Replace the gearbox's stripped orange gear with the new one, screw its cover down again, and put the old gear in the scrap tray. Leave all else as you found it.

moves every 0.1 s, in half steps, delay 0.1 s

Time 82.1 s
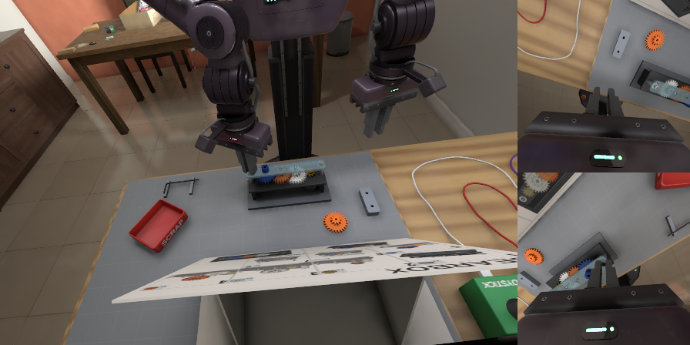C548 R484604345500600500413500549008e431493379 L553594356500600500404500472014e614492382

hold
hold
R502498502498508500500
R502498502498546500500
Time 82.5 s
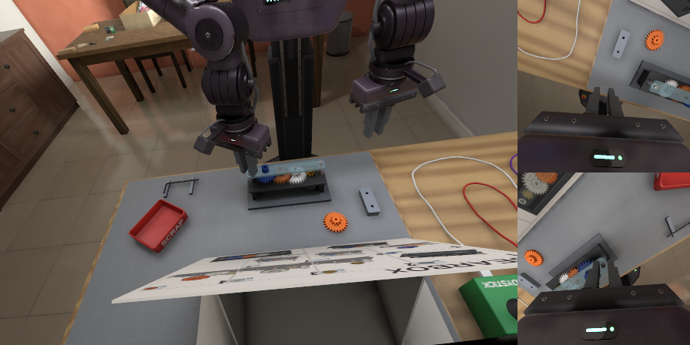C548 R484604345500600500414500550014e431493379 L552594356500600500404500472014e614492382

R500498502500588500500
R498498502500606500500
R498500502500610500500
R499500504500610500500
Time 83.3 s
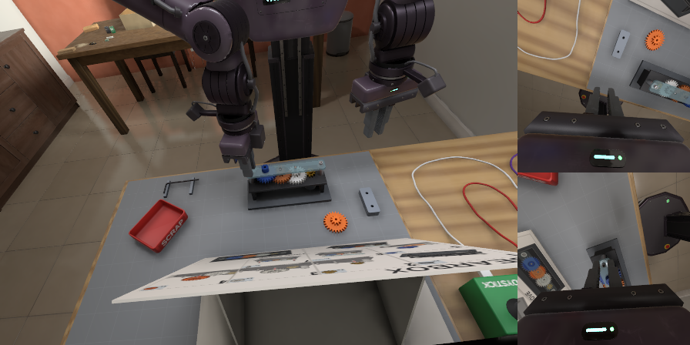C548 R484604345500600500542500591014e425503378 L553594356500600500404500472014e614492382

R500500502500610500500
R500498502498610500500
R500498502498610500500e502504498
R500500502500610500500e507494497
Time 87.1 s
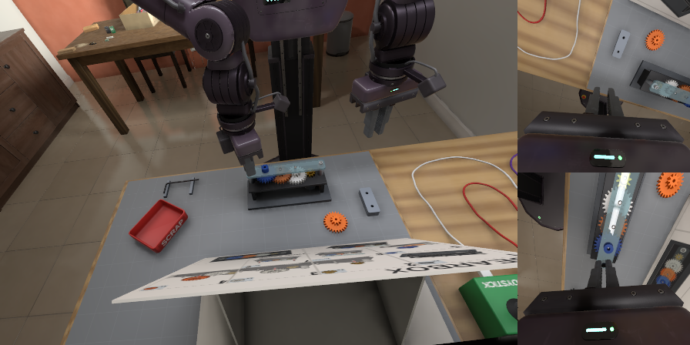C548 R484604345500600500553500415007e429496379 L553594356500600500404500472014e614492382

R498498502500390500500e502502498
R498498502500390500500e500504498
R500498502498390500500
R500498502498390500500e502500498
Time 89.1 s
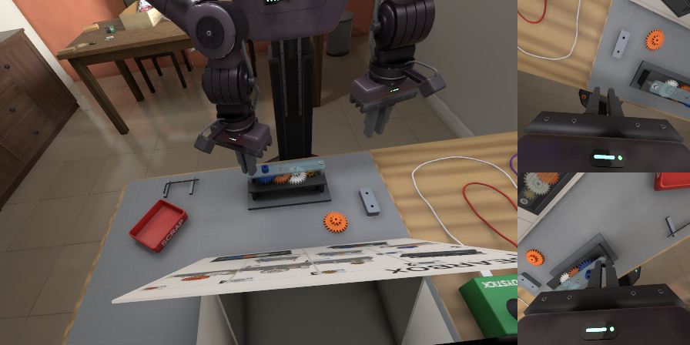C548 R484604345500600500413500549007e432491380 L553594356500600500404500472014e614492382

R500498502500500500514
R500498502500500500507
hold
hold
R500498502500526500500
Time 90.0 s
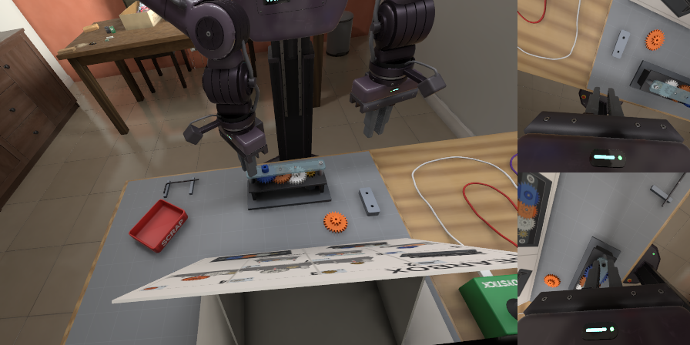C548 R484604345500600500461500592014e429496379 L553594356500600500404500472014e614492382

R500500502498610500500
R499500504498610500500
R499498504500610500500e495520497
R500498502500610500500
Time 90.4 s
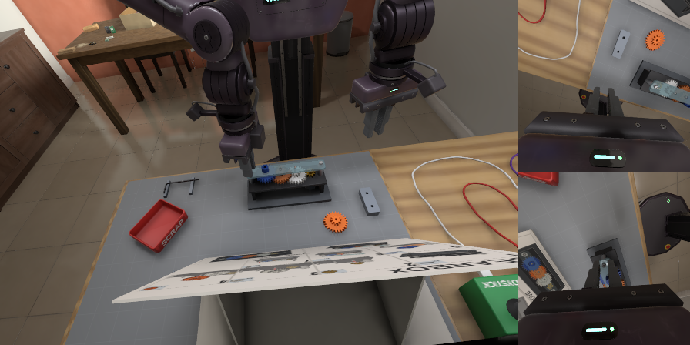C548 R484604345500600500542500591014e426502379 L552594356500600500404500472014e614492382

R500498502498610500500
R500500502498610500500
R500500502500612500500
R500500502500610500500e501516496
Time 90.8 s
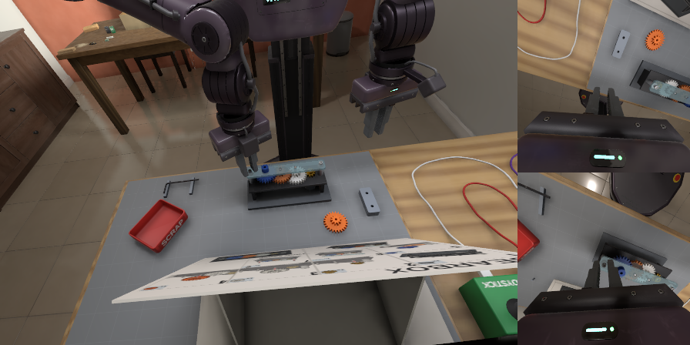C548 R484604345500600500596500529014e424507378 L553594356500600500404500472014e614492382

R500498502500610500500e507496497
R500498502500610500500
R502498502500610500500e500506498
R499500504500610500500e507496497
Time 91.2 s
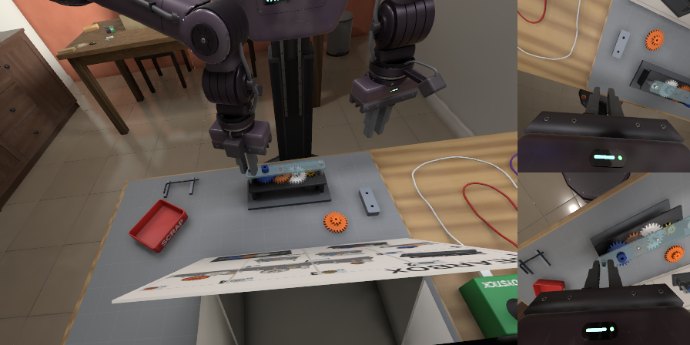C548 R484604345500600500586500448014e424508378 L553594356500600500404500472014e614492382

R500498502498610500500
R500498502498610500500e504496499
R500500502500610500500
R500498502500610500500e505502497
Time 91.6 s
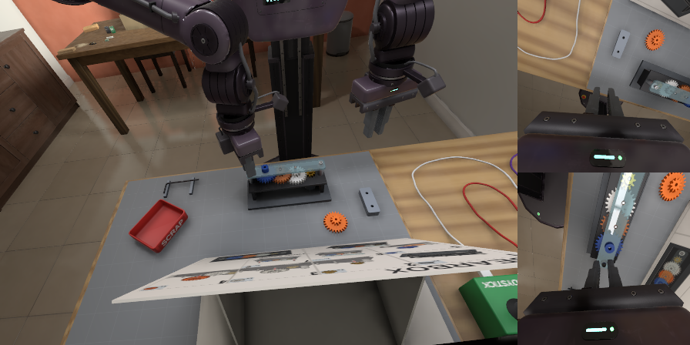C548 R484604345500600499519499402014e424507378 L552594356500600500404500472014e614492382

R499500504500610500500e507496497
R500498502500610500500
R502498502500610500500e505502497
R500500502500610500500e505498497
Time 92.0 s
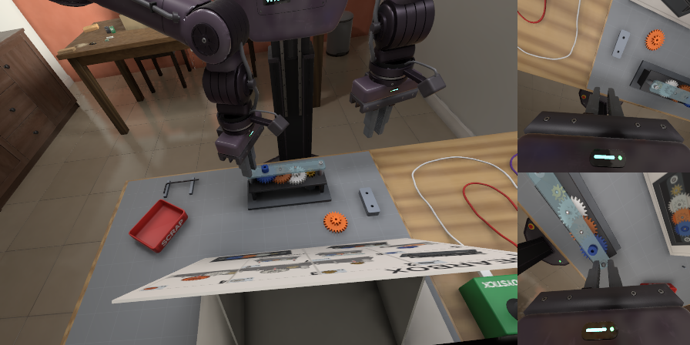C548 R484604345500600500440500420014e424507378 L553594356500600500404500472014e614492382

R500498502500610500500
R499498504500586500500
R500500502500542500500
hold
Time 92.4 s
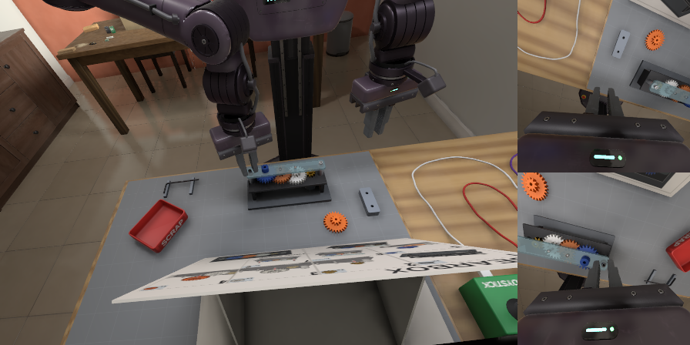C548 R484604345499600500405499468014e423510378 L552594356500600500404500472014e614492382

hold
hold
R500498502498500500486
hold
hold
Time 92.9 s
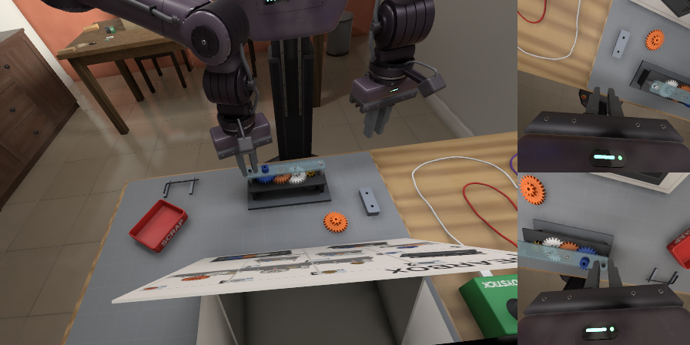C548 R484604345500600499405499468014e423510378 L553594356500600500404500472014e614492382

hold
hold
hold
R500498502500474500500e509490498
R500498502500430500500
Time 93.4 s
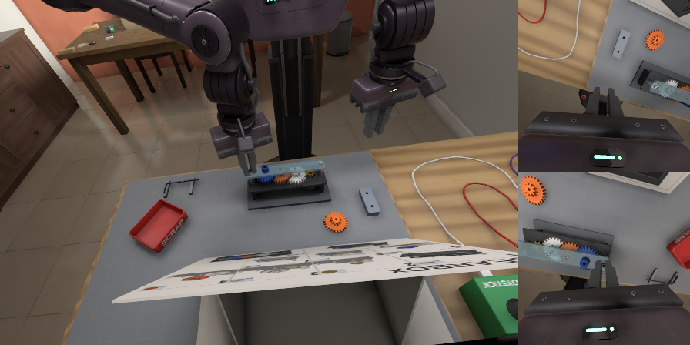C548 R484604345500600500406500466007e423509378 L553594356500600500404500472014e614492382

R500498502500400500500
R500498502500392500500e513478499
R500498502500390500500
R500498502500390502500
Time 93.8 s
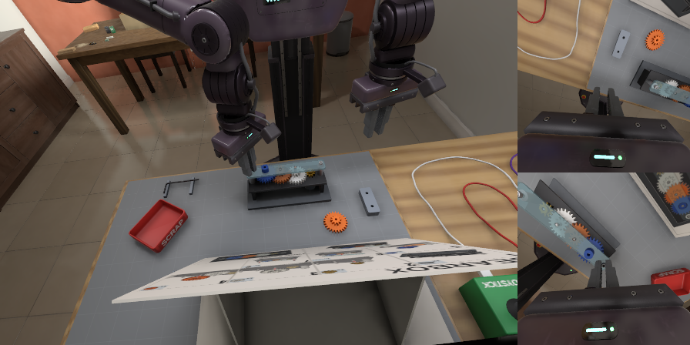C548 R484604345500600500453500411007e425504379 L553594356500600500404500472014e614492382

R500498502500390502500e517476497
R500498502500390500500
R500498502500390500500
R500498502500390500500e518474500
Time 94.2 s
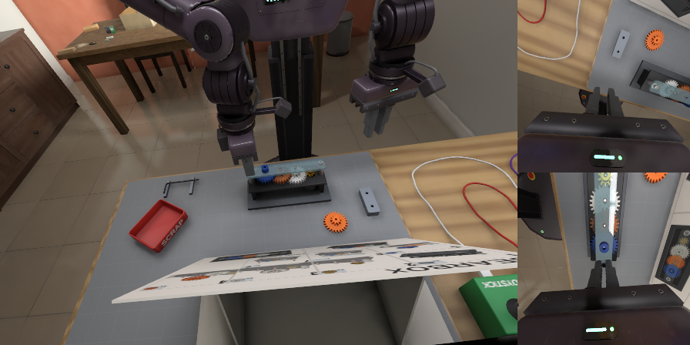C548 R484604345500600500534500406007e427499379 L553594356500600500404500472014e614492382

R500498502500390500500
R500498502500390500500e511490498
R500498502500390500500
R500498502500390500500e505504497
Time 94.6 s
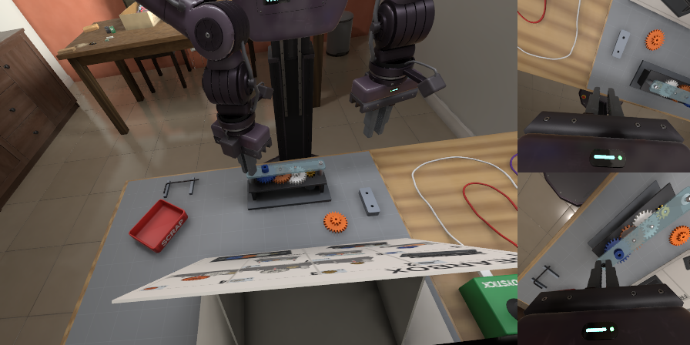C548 R484604345500600500593500462007e430495379 L553594356500600500404500472014e614492382

R500498502500388500500
R500498502500388500500e498508498
R500498502500390500500
R500498502500392500500e502500498
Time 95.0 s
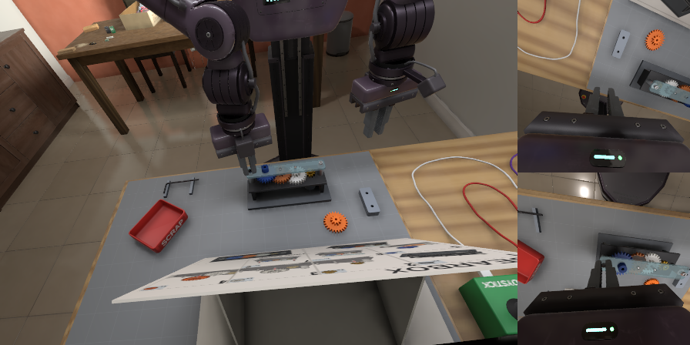C548 R484604345499600500590500544007e430495379 L553594356500600500404500472014e614492382

R500498502500390500500e502502498
R500498502500390500500e502502498
R500498502500390500500e502502498
R500498502500390500500e502502498
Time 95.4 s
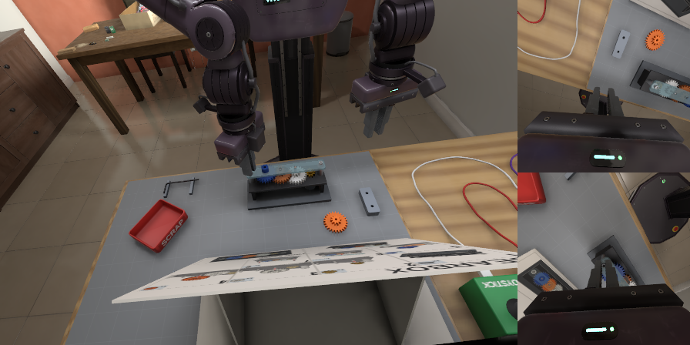C548 R484604345499600500528500596007e430495379 L553594356500600500404500472014e614492382

R500498502500390500500e503506497
R500498502500390500500
R500498502502390500500
R500498502502388500500
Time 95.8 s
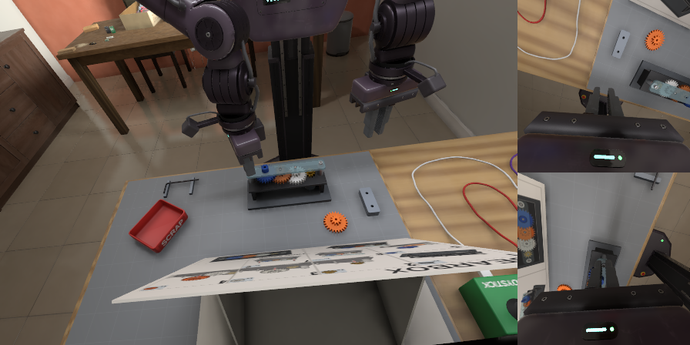C548 R484604345500600500447500585007e431494379 L552594356500600500404500472014e614492382

R500498502500414500500
R500498502500460500500
R500498502500490500500
hold
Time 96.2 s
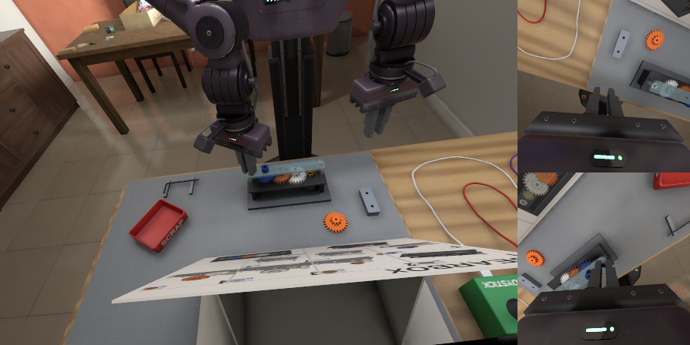C548 R484604345500600500413500550007e432491380 L553594356500600500404500472014e614492382

hold
R500498502500500500514
R500498502500500500507
hold
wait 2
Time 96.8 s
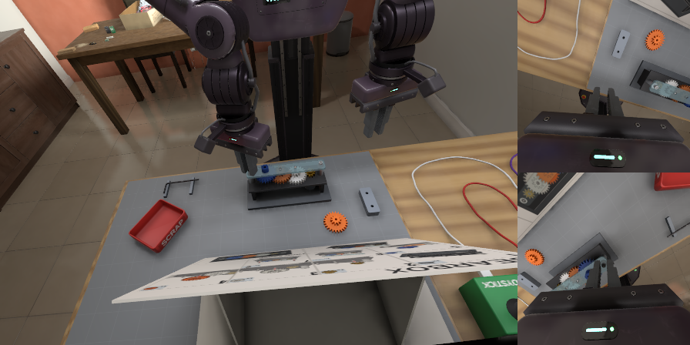C548 R484603345500600500413500549021e432491380 L553594356500600500404500472014e614492382

hold
hold
hold
R500500502500526500500
R500500502498570500500
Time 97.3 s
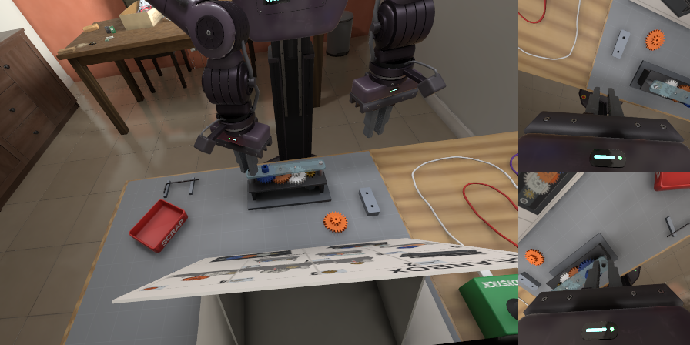C548 R484603345500600500414500551014e432492379 L553594356500600500404500472014e614492382

R499500504498600500500e489522496
R499498504500608500500
R500498502500610500500
R500500502500612500500
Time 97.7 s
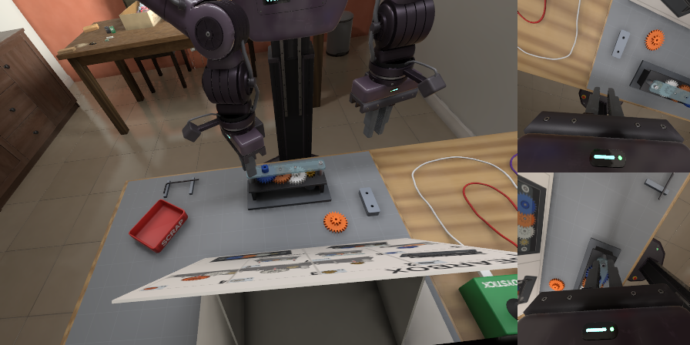C548 R484603345500600500471500596014e429497379 L553594356500600500404500472014e614492382

R500500502500610500500
R500498502500610500500
R498498502498610500500e492520498
R499498504498610500500
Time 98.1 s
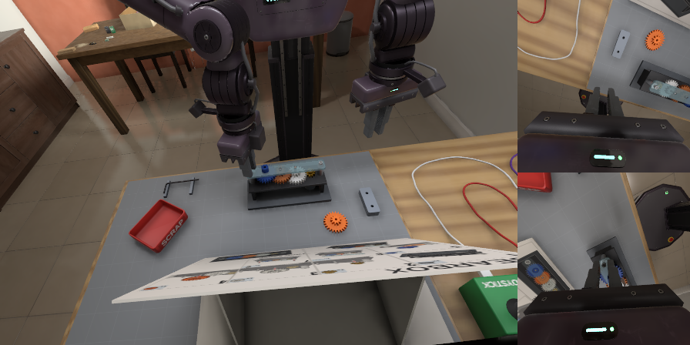C548 R484603345500600500552500585014e426502379 L553594356500600500404500472014e614492382

R499498504500610500500
R500500502500610500500
R500500500500610500500e499522496
R500500502500610500500e505502497
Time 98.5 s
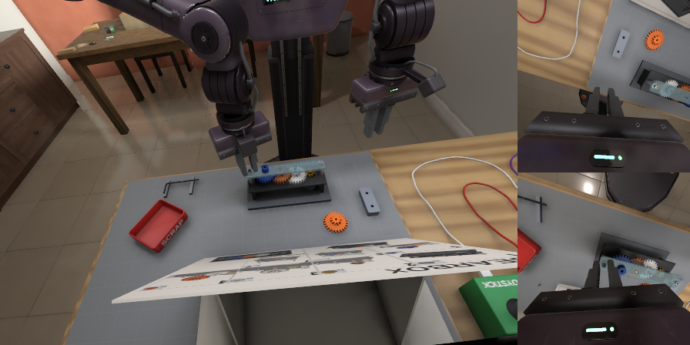C548 R484604345500600500598500519014e424507378 L553594356500600500404500472014e614492382

R499498504500610500500e507498497
R501498504500610500500
R502498502500610500500e505502497
R498498502500610500500e507496497
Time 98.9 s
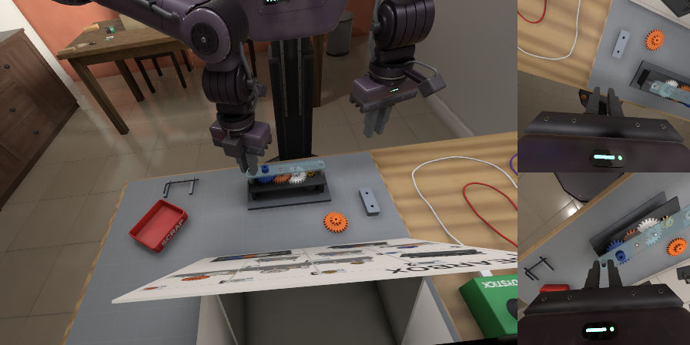C548 R484604345500600500580500440014e424507378 L553594356500600500404500472014e614492382

R500498502498610502500e502498498
R500500502500610500500e507498497
R500498502500610500500
R500498502500610500500e502500498
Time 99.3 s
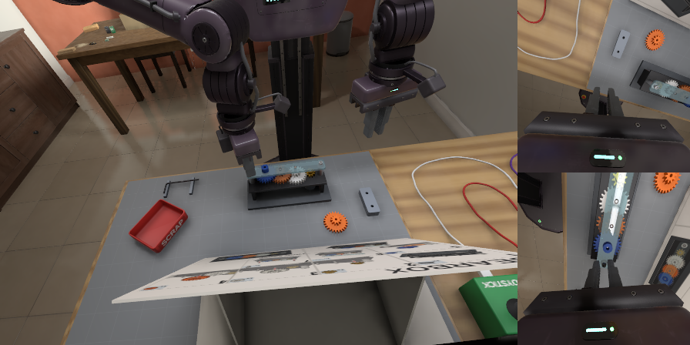C548 R484603345500600500509500400014e424507378 L553594356500600500404500472014e614492382

R499500504500610500500e502500498
R500498502498610500500e502502498
R500500502500612500500e502498498
R500498502500610500500
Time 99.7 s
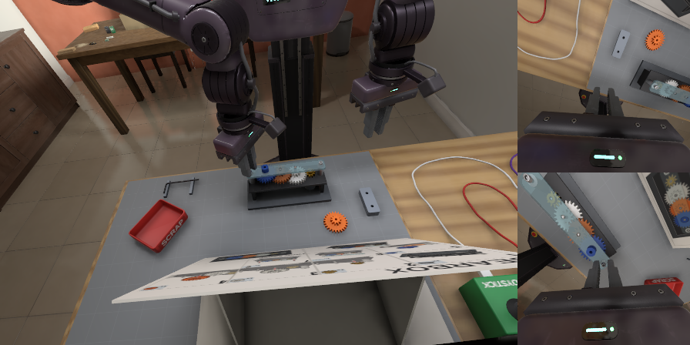C548 R484603345500600500432500427014e424507378 L553594356500600500404500472014e614492382

R500498502500584500500
R500500502500542500500
hold
hold
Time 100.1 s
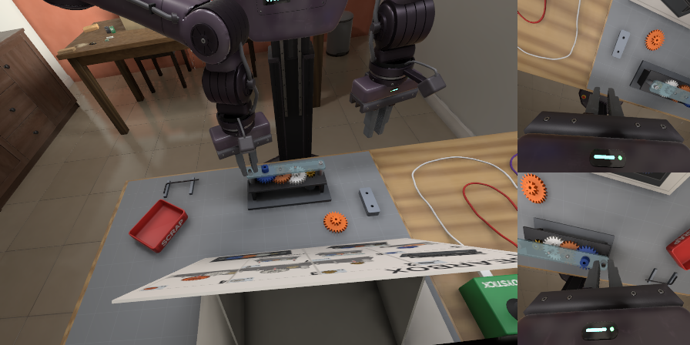C548 R484603345500600500405500468014e423509378 L552594356500600500404500472014e614492382

R499498504500500500486
hold
hold
hold
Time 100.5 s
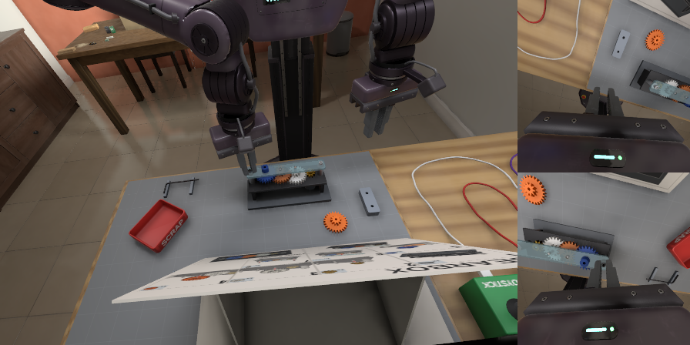C548 R484603345500600500405500469007e423509378 L553594356500600500404500472014e614492382

R500498502500492500500
R500498502500452500500e509486498
R500498502500412500500
R500498502500394500500
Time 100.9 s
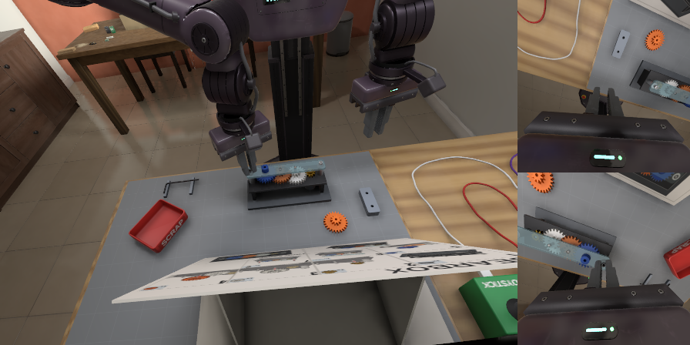C548 R484603345500600500422500438007e424506378 L553594356500600500404500472014e614492382

R500498502500390500500e515474499
R500498502500390500500
R500498502500390500500
R500498502500390500500
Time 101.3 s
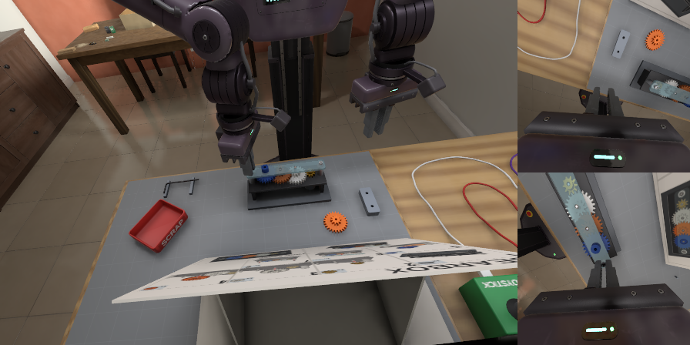C548 R484603345500600500493500400007e426502379 L553594356500600500404500472014e614492382

R500498502500390500500e516476499
R500498502500390500500
R502498502500390500500
R500498502500390500500
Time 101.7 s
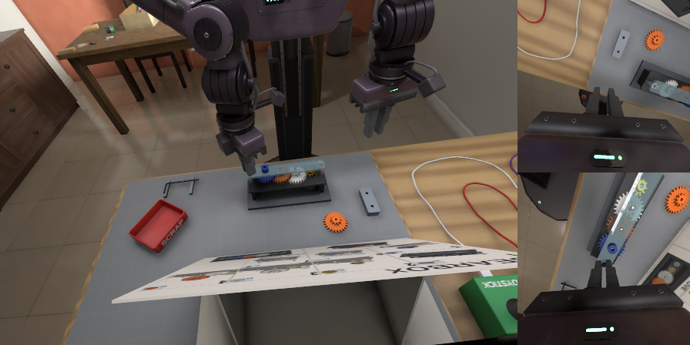C548 R484603345500600500569500428007e429497379 L553594356500600500404500472014e614492382

R500498502500390500500e508492500
R499498504500390500500e500504498
R499498504500390500500
R499498504500390500500e505502497
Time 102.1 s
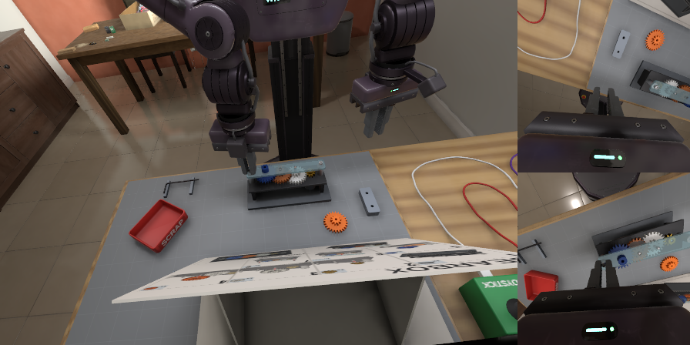C548 R484603345500600500600500504007e430495379 L553594356500600500404500472014e614492382

R499498504500390500500e500506498
R499498504500390500500e498508498
R499498504500390500500
R499498504502390500500e507496497
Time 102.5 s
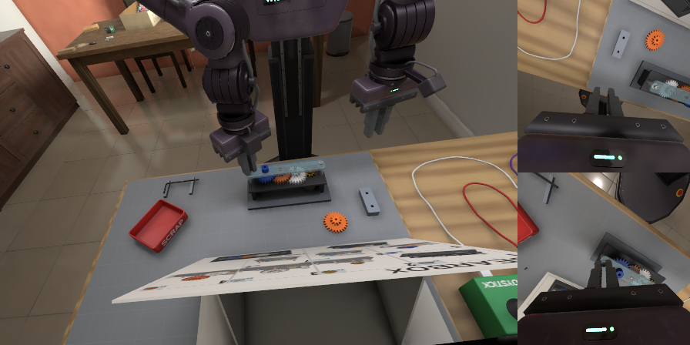C548 R484603345500600499564501576007e429495379 L553594356500600500404500472014e614492382

R499498504502390500500e503504497
R500498502500390500500
R500498502500390500500e502504498
R500498502500390500500
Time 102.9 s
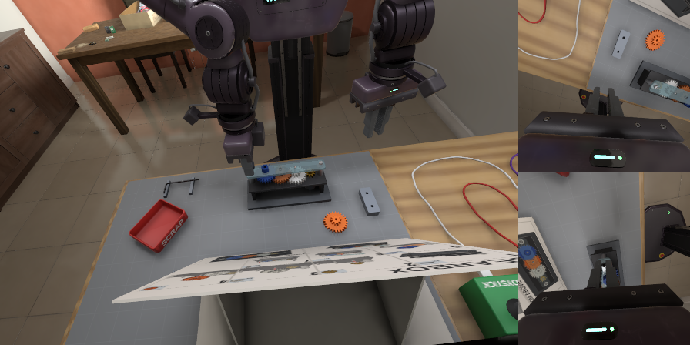C548 R484603345500600500486500599007e430495379 L553594356500600500404500472014e614492382

R500498502500390500500
R500498502500390500500
R500498502500398502500
R500498502500436502500
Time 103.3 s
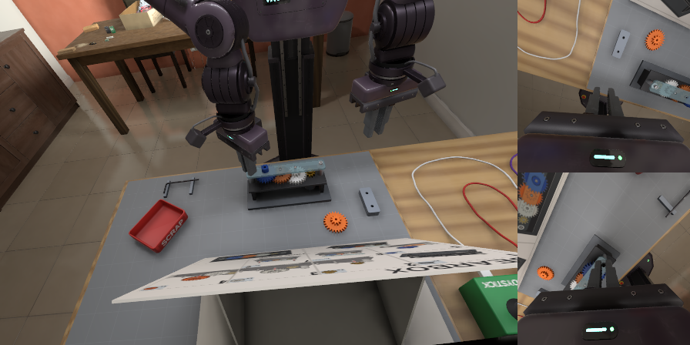C548 R484603345500600500419500558007e432491380 L553594356500600500404500472014e614492382

R500500502500478500500
hold
R500500502500500500500
R500500502500500500514
R500500502500500500507
hold
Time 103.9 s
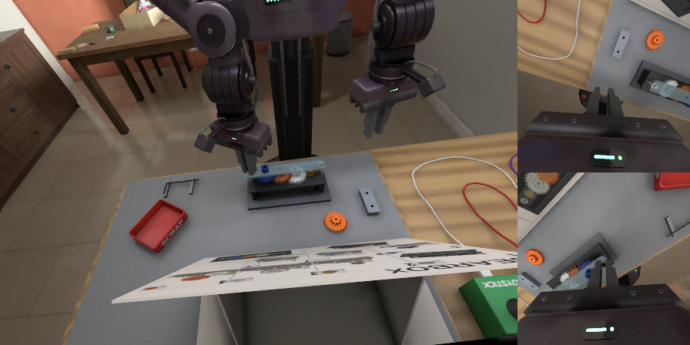C548 R484603345500600500413500549007e433490380 L553594356500600500404500472014e614492382

hold
hold
hold
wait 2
R500498502500508500500
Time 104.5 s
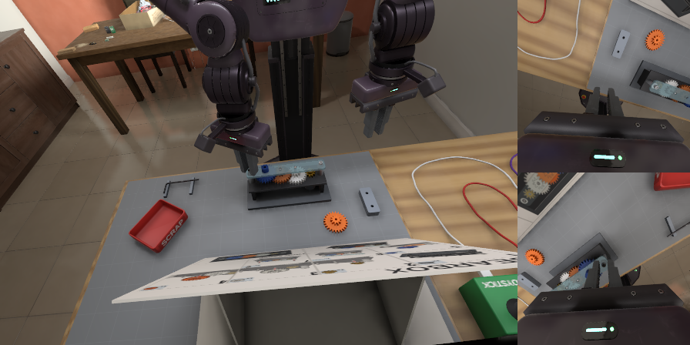C548 R484603345500600500413500550014e433490380 L553594356500600500404500472014e614492382

R500498502500546500500
R500498502500588500500
R500498502498606500500
R498498502498610500500
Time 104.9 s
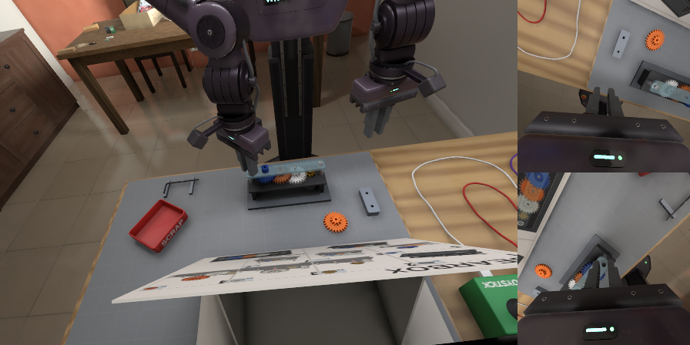C548 R484603345500600500443500582014e430494379 L553594356500600500404500472014e614492382

R500498502500610500500e489522496
R500500502500610500500
R502500502498610500500
R500500502498610500500
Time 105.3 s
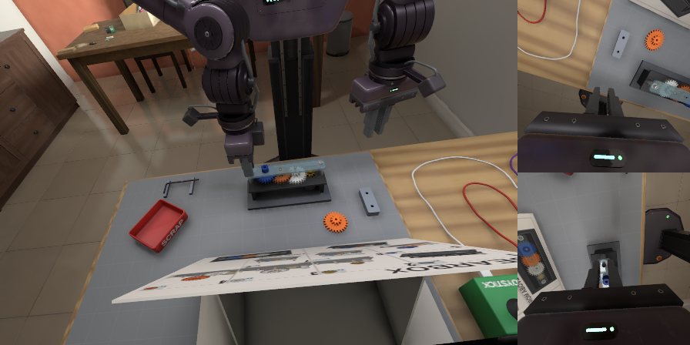C548 R484603345499600500523500597014e427500379 L553594356500600500404500472014e614492382

R500498502500610500500e493522496
R499498504500610500500
R500498502498610500500
R500500502500610500500
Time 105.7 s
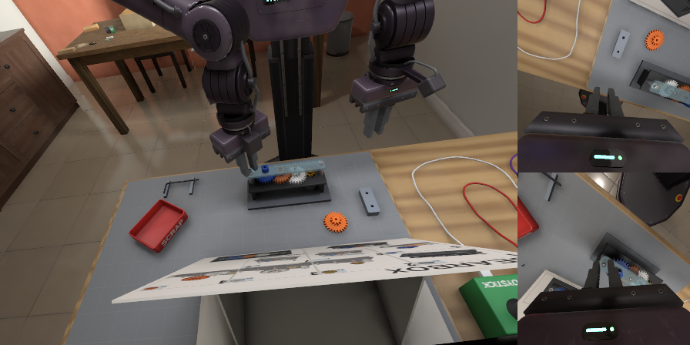C548 R484603345500600500588500548014e424505378 L553594356500600500404500472014e614492382

R500500502500610500500e497520497
R500500502498610500500e502504498
R499498504500610500500e504496499
R500498502500610500500e505500497
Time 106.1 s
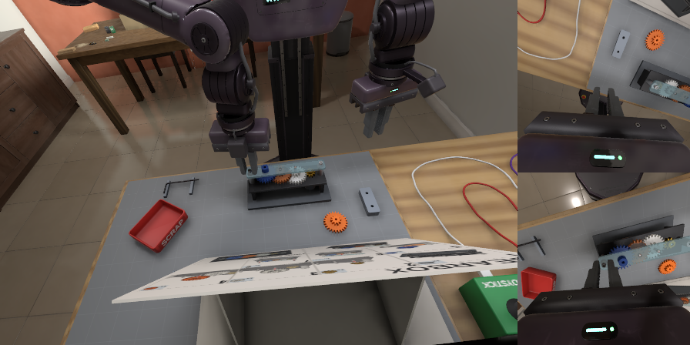C548 R484603345500600500595500467014e424507379 L552594356500600500404500472014e614492382

R500498502500610500500e502498498
R500500502500612500500
R502500502500612500500e505502497
R500498502500610500500e507494497
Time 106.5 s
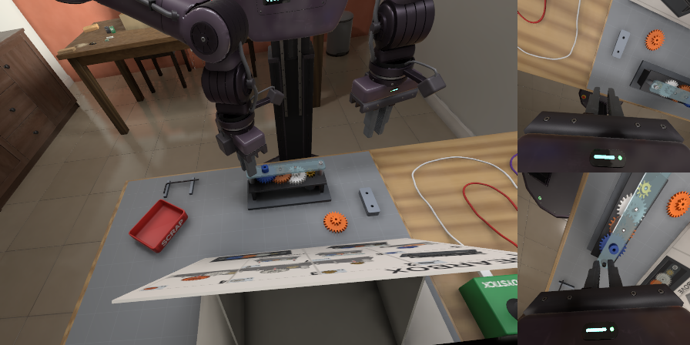C548 R484604345500600500539500408014e424507378 L553594356500600500404500472014e614492382

R500496502500610500500
R499500504500610500500e502502498
R499500504500610500500e507498497
R500498502498610500500e502504498
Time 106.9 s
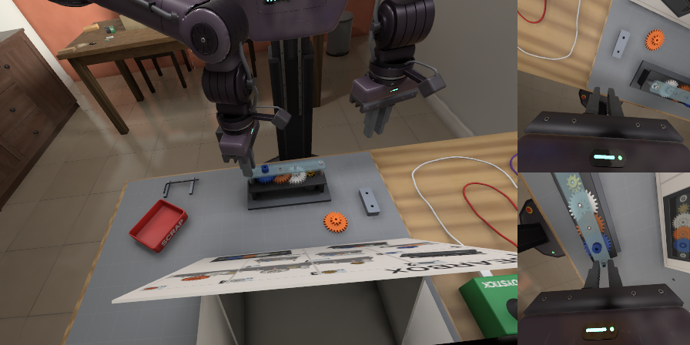C548 R484603345500600500458500409014e424507378 L552594356500600500404500472014e614492382

R500498502500610500500e502500498
R500498502500604500500
R500498502500564500500
R500500502500522500500
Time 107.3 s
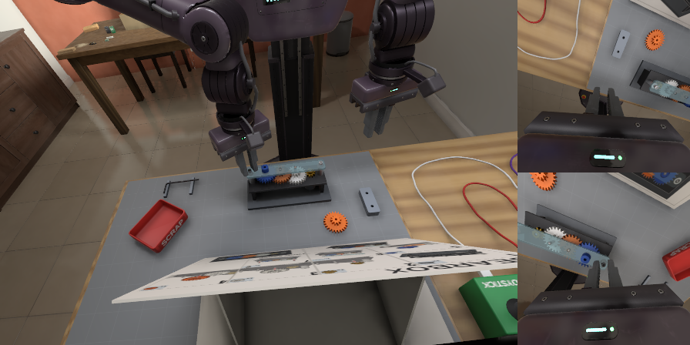C548 R484603345500600500407500465014e423508378 L553594356500600500404500472014e614492382

hold
hold
R499500504500500500486
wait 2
R500498502
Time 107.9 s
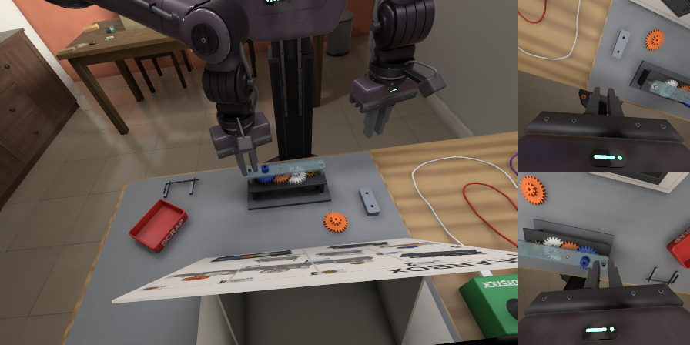C548 R484603345500600500405500469014e423508378 L553594356500600500404500472014e614492382

hold
hold
R500498502500492500500
R500498502500452500500e509486498
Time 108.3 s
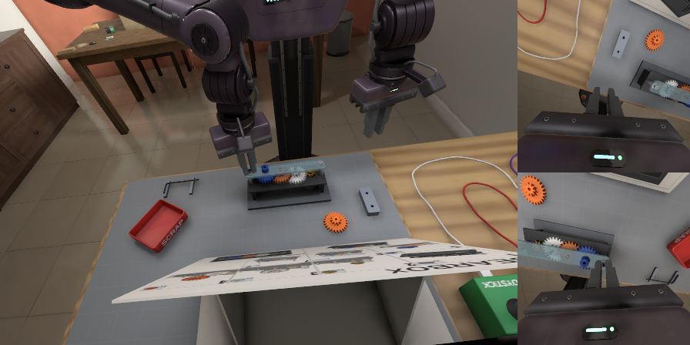C548 R484603345500600500405500468007e423508378 L553594356500600500404500472014e614492382

R500498502500412500500
R500498502500394500500
R500498502500390500500e515476499
R500498502500390500500
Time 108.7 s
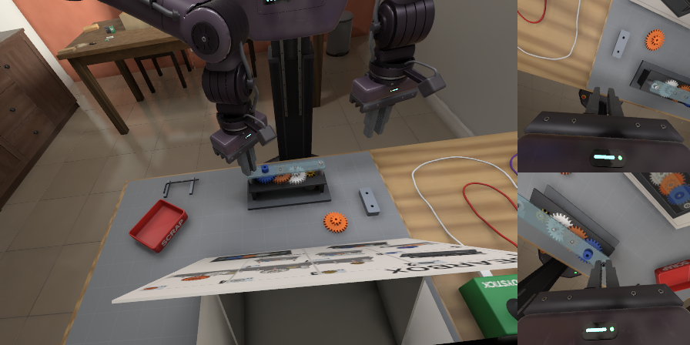C548 R484603345500600500444500417007e425503379 L552594356500600500404500472014e614492382

R500498502500390500500
R502498502500390500500e516476499
R502498502500390500500
R502498502500388500500
